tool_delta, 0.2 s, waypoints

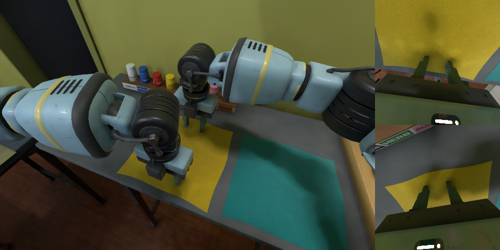R 21 402 351, 0 100 0, 92 0 -40, 43. L -48 402 184, 0 100 0, 92 0 -40, 43. Base. Head -3 49. Camera 415, 0 75 66, 100 0 0

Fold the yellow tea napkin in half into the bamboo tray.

R500501504499500500489 L501498503499500499488 B500500500 E501500
